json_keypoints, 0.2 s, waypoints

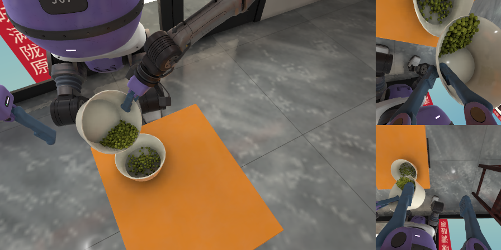R 562 -69 773, 0 0 -100, 0 -100 0, 100. L 381 113 605, 1 -55 -84, 78 -52 35, 5. Camera 834 185 1159, -53 12 -84, 21 98 1
{"right": {"points": [562.1, -69.1, 893.3, 562.0, -9.1, 773.3, 562.1, -129.1, 773.3]}, "left": {"points": [379.5, 178.8, 705.1, 390.3, 106.3, 609.2, 370.9, 119.2, 600.5]}}

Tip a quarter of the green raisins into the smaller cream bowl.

{"right": {"points": [561.8, -69.1, 893.6, 561.9, -9.1, 773.6, 561.9, -129.1, 773.6]}, "left": {"points": [365.1, 166.0, 714.8, 385.6, 104.6, 613.3, 370.8, 115.7, 605.5]}}
